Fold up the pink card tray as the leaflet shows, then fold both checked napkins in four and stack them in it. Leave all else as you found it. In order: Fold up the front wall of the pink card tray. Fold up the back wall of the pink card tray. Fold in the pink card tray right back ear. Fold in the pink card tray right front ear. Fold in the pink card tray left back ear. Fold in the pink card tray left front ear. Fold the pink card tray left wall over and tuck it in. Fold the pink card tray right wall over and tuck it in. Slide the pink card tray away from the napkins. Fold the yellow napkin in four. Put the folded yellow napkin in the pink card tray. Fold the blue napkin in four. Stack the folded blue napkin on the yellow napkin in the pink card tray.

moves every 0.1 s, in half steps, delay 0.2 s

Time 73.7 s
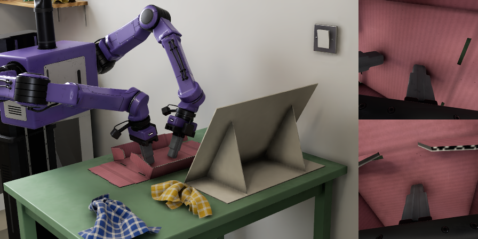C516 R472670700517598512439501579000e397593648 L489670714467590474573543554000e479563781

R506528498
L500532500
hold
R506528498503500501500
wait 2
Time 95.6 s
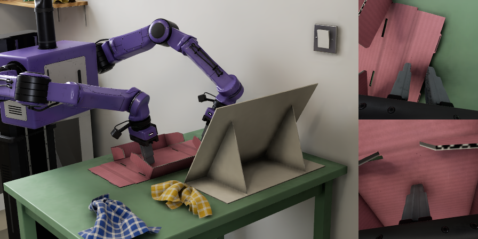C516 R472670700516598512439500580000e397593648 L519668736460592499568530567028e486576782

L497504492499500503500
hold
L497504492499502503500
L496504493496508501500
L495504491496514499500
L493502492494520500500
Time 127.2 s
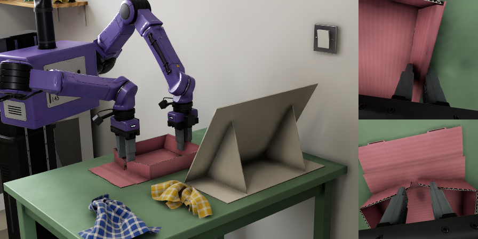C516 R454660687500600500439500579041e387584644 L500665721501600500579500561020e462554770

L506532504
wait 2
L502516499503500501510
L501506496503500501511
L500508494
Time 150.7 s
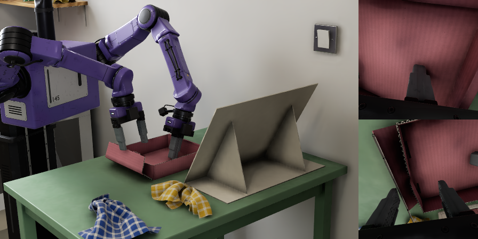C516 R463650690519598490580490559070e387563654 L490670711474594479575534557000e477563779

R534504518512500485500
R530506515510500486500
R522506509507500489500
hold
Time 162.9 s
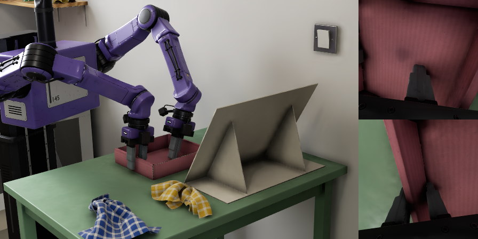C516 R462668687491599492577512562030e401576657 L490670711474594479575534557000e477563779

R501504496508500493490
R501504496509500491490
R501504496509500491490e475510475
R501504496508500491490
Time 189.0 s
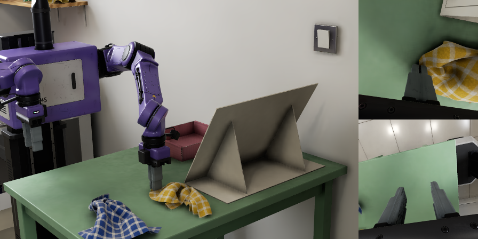C516 R390639657501600500442500581045e306585652 L478667647500600500560500420002e465585726

L491424503
L489418504
L487404504
L484390508
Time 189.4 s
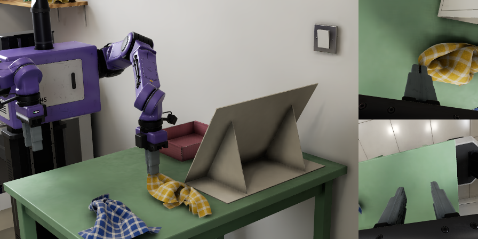C516 R390639657501600500442500581045e306585652 L476654648500600500560500420002e464577728

L484380508
L481376506
L481376506
L481378506
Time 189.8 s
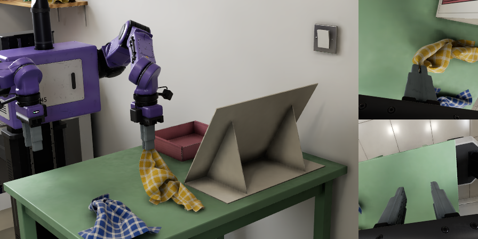C516 R390639657501600500442500581045e306585652 L474634649500600500560500420002e462568731

L483378506
L483378506
L484382508
L484390508
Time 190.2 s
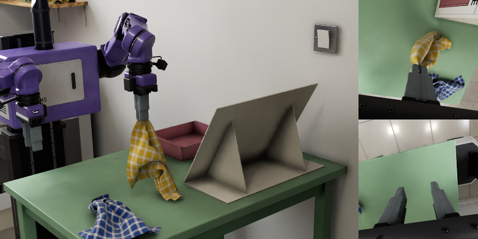C516 R390639657501600500442500581045e306585652 L470612650500600500560500420002e458564732

L487416504
L492446503
L496476501
hold
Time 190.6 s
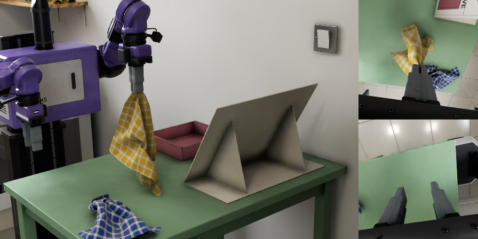C516 R390639657501600500442500581045e306585652 L468595650500600500560500420002e452567728

hold
hold
hold
hold
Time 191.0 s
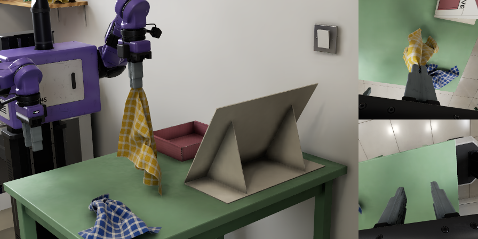C516 R390639657501600500442500581045e306585652 L468594650500600501560500420002e452568727

hold
hold
hold
hold
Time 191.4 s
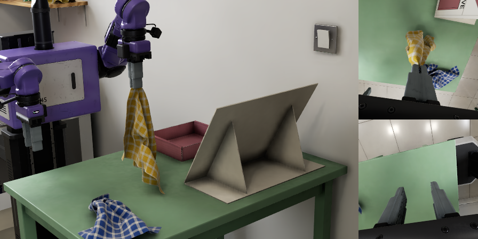C516 R390639657501600500442500581045e306585652 L468594650500600501560501420002e452569727

hold
hold
hold
hold
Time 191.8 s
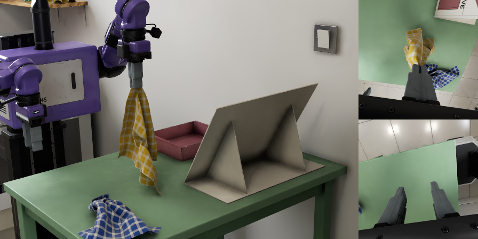C516 R390639657501600500442500581045e306585652 L468594650500600501560501420002e452569727

hold
hold
hold
hold
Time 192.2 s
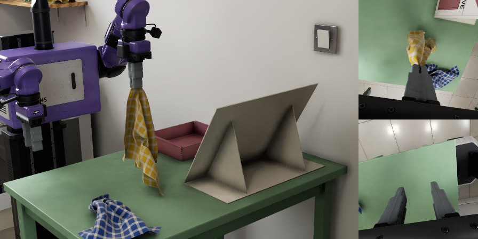C516 R390639657501600500442500581045e306585652 L468594650500600501560501420002e452569727

hold
hold
hold
hold
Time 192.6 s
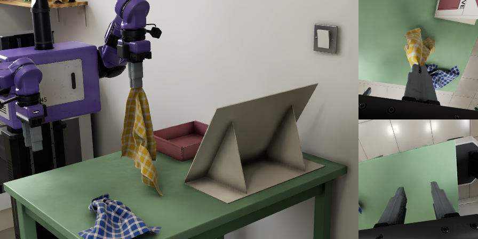C516 R390639657501600500442500581045e306585652 L468594650500600501560501420002e452569727

hold
hold
hold
hold
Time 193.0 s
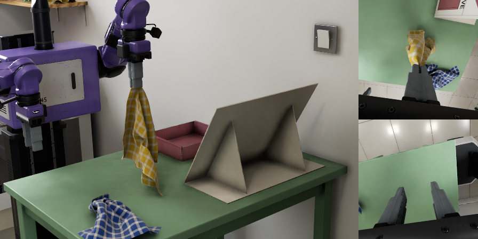C516 R390639657501600500442500581045e306585652 L468594650500600501560501420002e452569727

hold
hold
hold
hold
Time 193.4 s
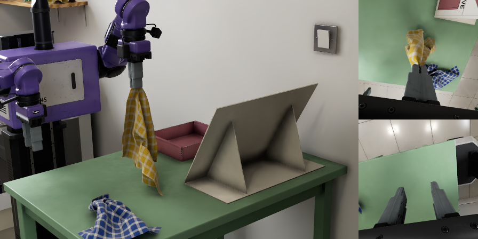C516 R390639657501600500442500581045e306585652 L468594650500600501560501420002e452569727

hold
hold
hold
hold
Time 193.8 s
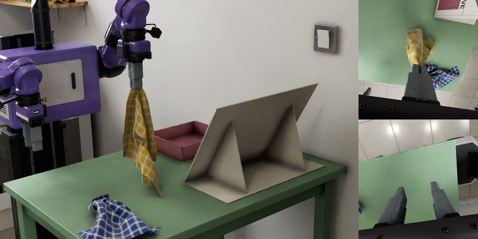C516 R390639657501600500442500581045e306585652 L468594650500600501560501420002e452569727

hold
hold
hold
hold
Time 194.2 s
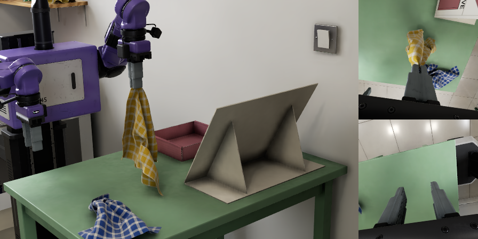C516 R390639657501600500442500581045e306585652 L468594650500600501560501420002e452569727

hold
hold
hold
hold
hold
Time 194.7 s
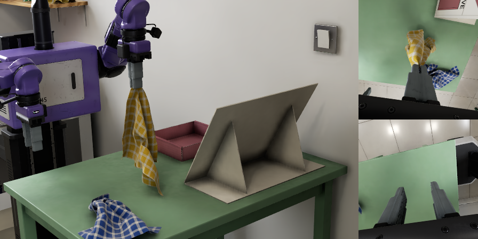C516 R390639657501600500442500581045e306585652 L468594650500600501560501420002e452569727

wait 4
L501502502500496500500
L500502506500490500500
L498506513500480500500
L496508520499470498500
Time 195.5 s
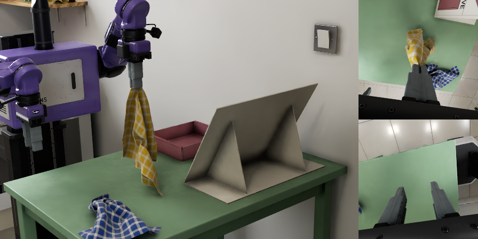C516 R390639657501600500442500581045e306585652 L468595651500600501561501421002e452567728

L496512527499462498500
L497512528500460500500
L495512529500458500500
L494514527498458501500
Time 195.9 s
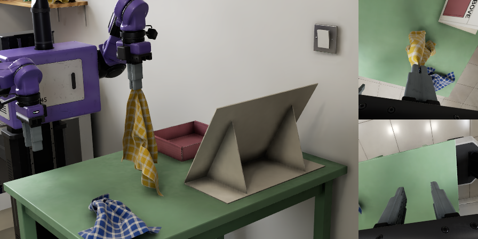C516 R390639657501600500442500581045e306585652 L467596654501600501574500433002e455557736

L495516529500460500500
L494520532500462500500e506468536
L494528538500468500500
L493538542500474500500
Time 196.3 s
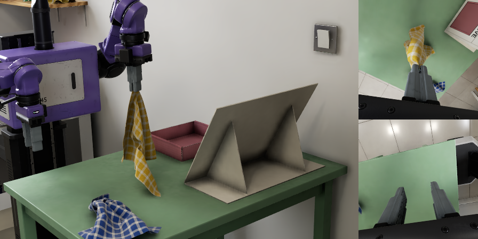C516 R390639657501600500442500581045e306585652 L466599659501600500589500454002e455550743

L494546546501480502500
L493548549501482502500
L493550549500482500500
L491550549500482500500
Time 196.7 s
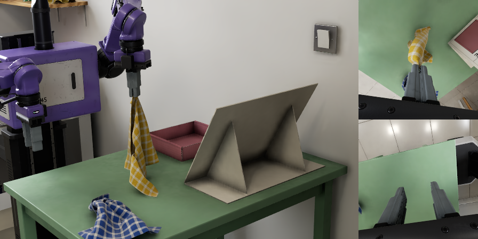C516 R390639657501600500442500581045e306585652 L465606666500600500595500469002e456544750

L492552551500486500500
L492552553500490500500
L491556556500494500500
L492556559
